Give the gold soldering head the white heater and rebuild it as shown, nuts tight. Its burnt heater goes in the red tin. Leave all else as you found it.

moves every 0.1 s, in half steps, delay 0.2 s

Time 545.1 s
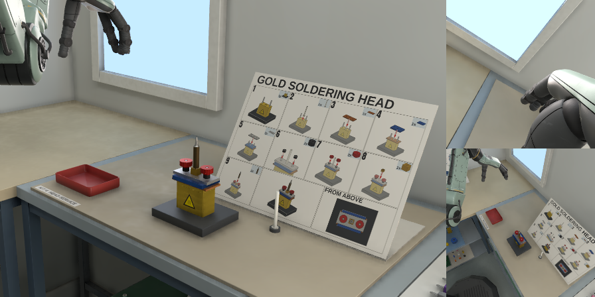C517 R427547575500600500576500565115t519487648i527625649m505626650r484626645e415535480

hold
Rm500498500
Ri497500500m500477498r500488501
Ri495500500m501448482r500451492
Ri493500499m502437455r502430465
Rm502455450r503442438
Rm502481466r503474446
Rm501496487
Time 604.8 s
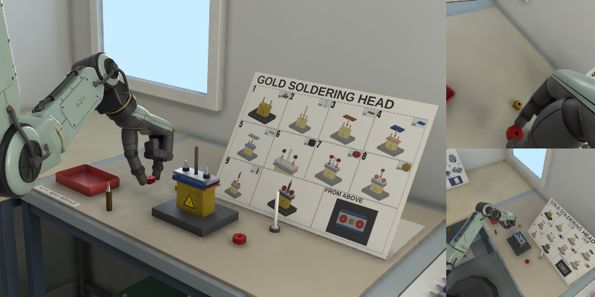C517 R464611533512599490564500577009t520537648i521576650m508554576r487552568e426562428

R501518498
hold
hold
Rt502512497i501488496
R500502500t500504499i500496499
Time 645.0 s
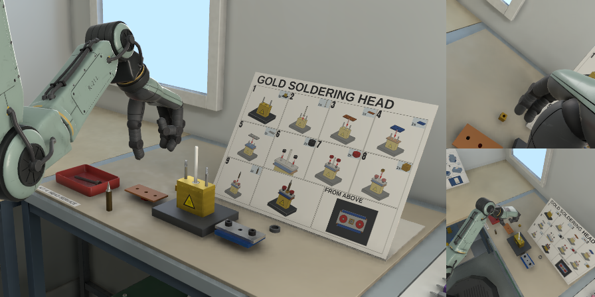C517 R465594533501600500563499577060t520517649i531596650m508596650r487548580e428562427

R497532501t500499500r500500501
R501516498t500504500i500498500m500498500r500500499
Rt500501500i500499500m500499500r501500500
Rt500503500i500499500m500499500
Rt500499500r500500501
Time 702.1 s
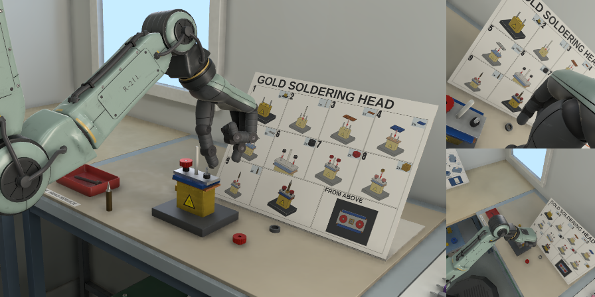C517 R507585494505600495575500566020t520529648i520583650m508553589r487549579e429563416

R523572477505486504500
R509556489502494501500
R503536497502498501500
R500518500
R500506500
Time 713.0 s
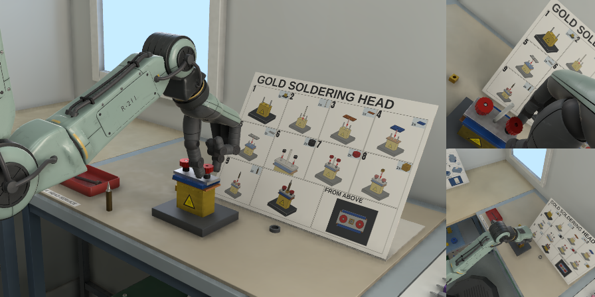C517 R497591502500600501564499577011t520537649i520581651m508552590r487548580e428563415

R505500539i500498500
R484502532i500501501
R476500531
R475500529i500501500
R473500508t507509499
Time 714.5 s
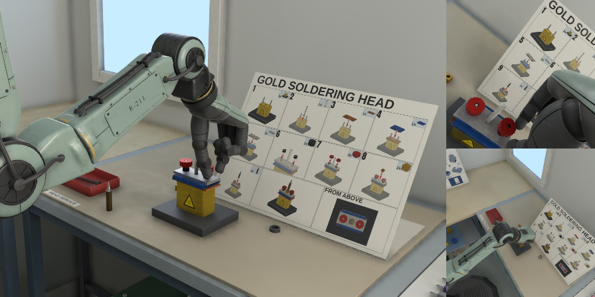C517 R499591507500600500564500577007t518536649i521573650m508552590r487548580e431563419

R477498529t506504500i500502500
R475500509t508508499
R477502484t507511499
R498502469t504508499
R520498467t500501500
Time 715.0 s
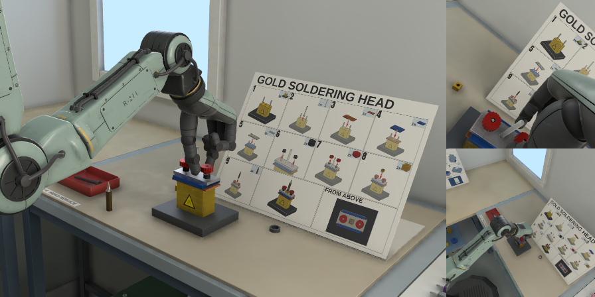C517 R493591509501600500564500577009t521536649i521576650m508552590r487548580e429563418

R523500460t498498500
R519502456i500493499
R521502481i500490499
R527500509i500491499
R519500517i500498500
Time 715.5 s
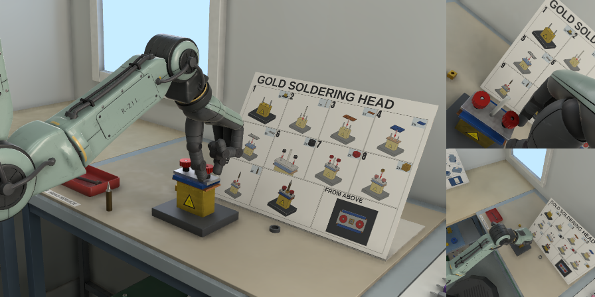C517 R498591501500600501564499577008t520537648i521576650m508552590r487548580e428563415

Ri500502500
R502500501
hold
hold
hold
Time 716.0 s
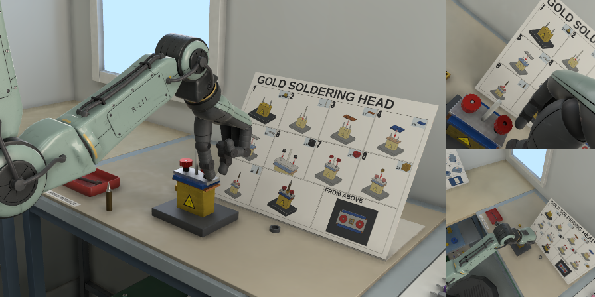C517 R501591503500600500564500577008t520537648i521576650m508552590r487548580e430563418

hold
hold
R498500510
R496500520
R485500524
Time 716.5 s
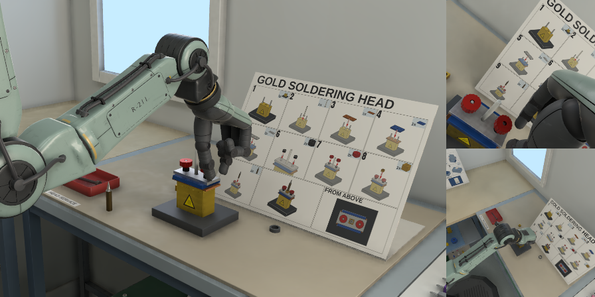C517 R501591504500600500564500577008t520537648i521576650m508552590r487548580e430563418

R476500527
R474500530
R477500529
R475500509t508508499
R477500484t506511499
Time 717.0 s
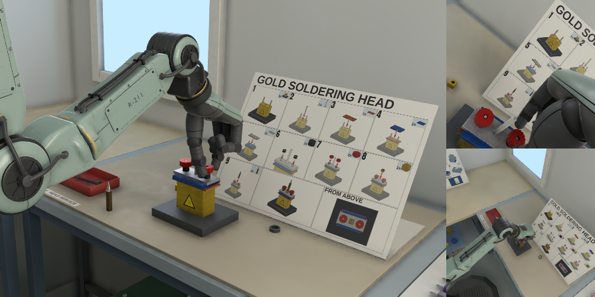C517 R496591510500600500564500577016t516529650i521576650m508552590r487548580e431563420

R498502469
R521500465t499501500
R525500461t498498500
R520502458i500493499
R521502491i500490498
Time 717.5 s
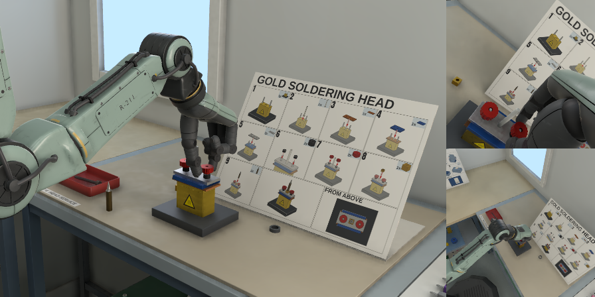C517 R496591504501600501564499577011t520538649i520584651m508552590r487548580e428563416

R523500529i501491498
R505500539i500498499
R484502532i500501500
R476500531i499503501
R477500529t506504500i500502501
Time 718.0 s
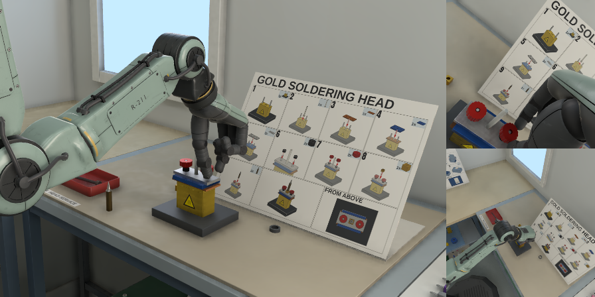C517 R499591508500600500564500577011t515533649i521574649m508552590r487548580e431563419

R475500509t508509499
R477502484t507512499
R497502471t503508499
R518498467t499501500
R523500460t498498500
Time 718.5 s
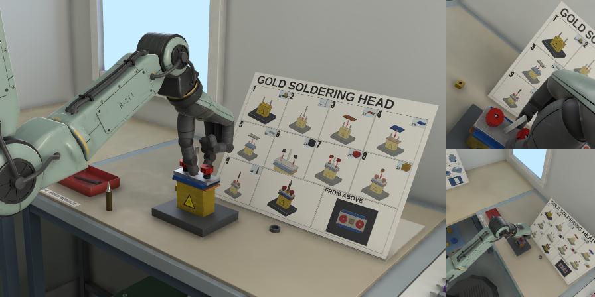C517 R493591508501600500564499577007t522539649i521578651m508552590r487548580e428563417

R520502458t498497500i500493498
R521502491i500490498
R523500529t499499500i500491498
R505500539i500498499
R482502532i500501500
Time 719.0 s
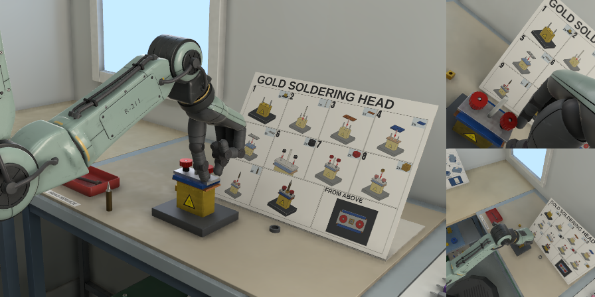C517 R500591505500600501564499577007t520537648i521574650m508552590r487548580e430563418

R476500531i499503501
R477498529t506504500
R475500509t508509499
R477502484t507511499
R497502471t503507499
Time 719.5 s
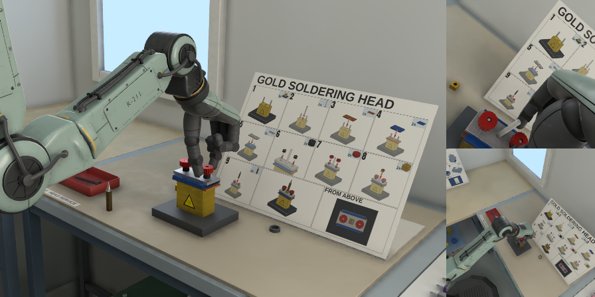C517 R494591511500600500564500577012t519533649i521576650m508552590r487548580e430563420

R518500467t499501500
R523500460t498498500i500498499
R520502458i501493498
R521502491i501490498
R523500529i501492499
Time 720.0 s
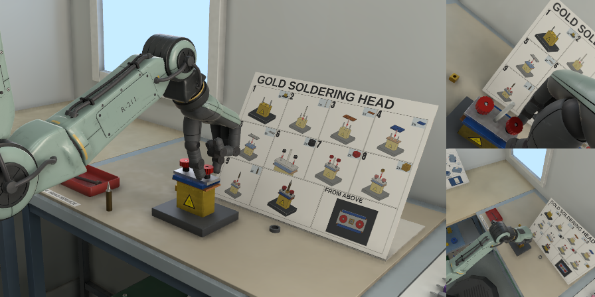C517 R497591502500600501564499577010t520537649i520581651m508552590r487548580e427563415

R505500539i500498500
R482502532i500501500
R476500531i500502500
R477498529
R475500509t507509499
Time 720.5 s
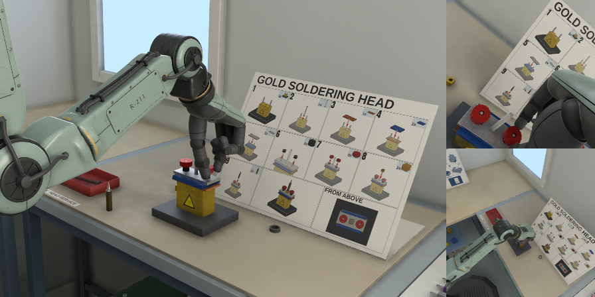C517 R497591509500600500564500577015t514529649i521575650m508552590r487548580e431563420

R477502484t506511499
R497502471t504508499
R518498467t500501500
R524500458t498498500
R520502458
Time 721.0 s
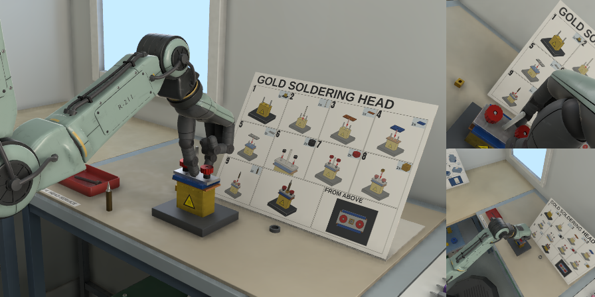C517 R495591507501600501564499577009t522539648i521582651m508552590r487548580e428563417

R521502491i500490499
R523500529i500491499
R505500539i500497500
R484502532i500501500
R476500531
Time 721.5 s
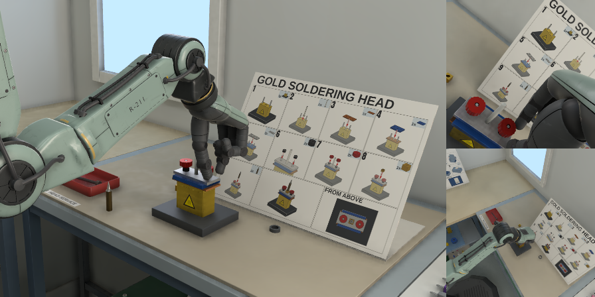C517 R500591507500600500564500577008t518536649i521573650m508552590r487548580e431563419

R475500529t506504500i500502500
R473500508t508508499
R477502484t507511499
R497502471
R520500467t500501500
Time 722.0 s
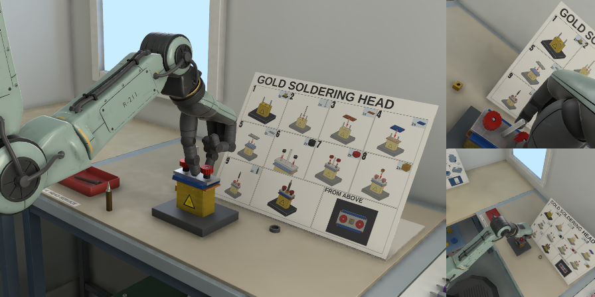C517 R493592509501600500564500577008t521537649i521575650m508552590r487548580e429563418

R523500460t498498500
R519502456i500493499
R521502481i500490498
R527500509i500491498
R520500515i500498499
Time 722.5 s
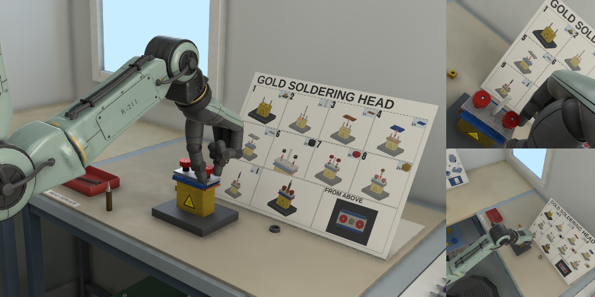C517 R498592501500600501564499577008t520537649i521576650m508552590r487548580e428563415

R508500508i500502500
hold
hold
hold
hold
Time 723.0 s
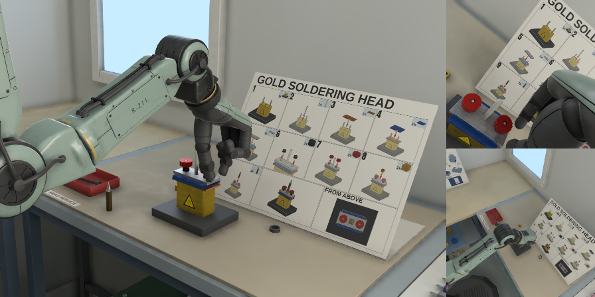C517 R501591503500600500564500577008t520537649i521576650m508552590r487548580e430563418

R501502503
hold
R500500504
R498498514
R491500522
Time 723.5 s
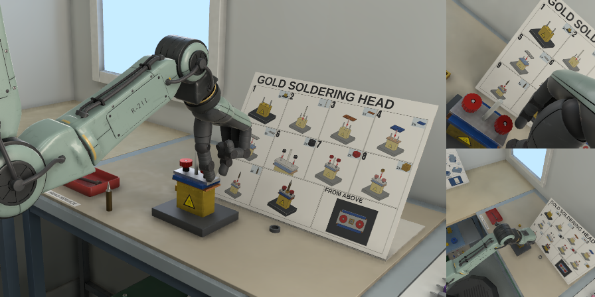C517 R501592504500600500564500577008t520537649i521576650m508552590r487548580e430563418

R480500526
R475500529
R475500533
R476500520t507507500
R474500494t508511499
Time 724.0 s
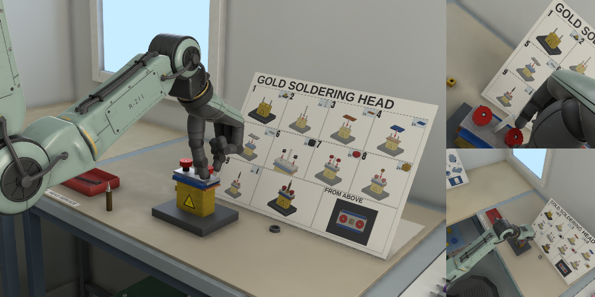C517 R496592510500600500564500577017t514528649i521576650m508552590r487548580e431563420

R487500475t505510498
R511500468t500503499
R522500464t498499500
R519502456t498497501
R520502474i500491499
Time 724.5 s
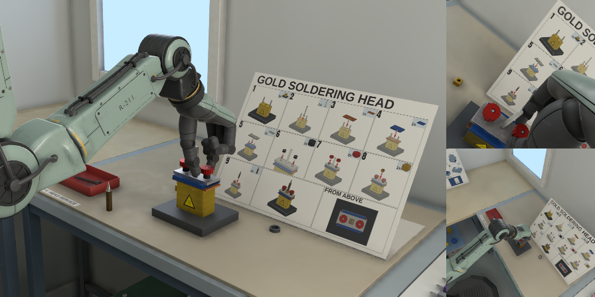C517 R495591506501600501564499577010t521539648i521583651m508552590r487548580e428563416

R526502511t499499500i500489498
R518500536i500492499
R493500538i500499500
R476500531t500496500i499506500
R476498531t504496500i499508500
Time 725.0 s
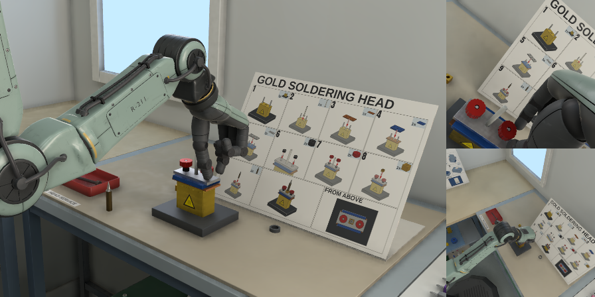C517 R499592507500600500564500577009t516534649i521573650m508552590r487548580e431563419

R477498523t509498500i499507500
R477500503t509503499
R485502489500496500500t506504499
R496500488500490500500t500502500
R504498491502480501500t498501500
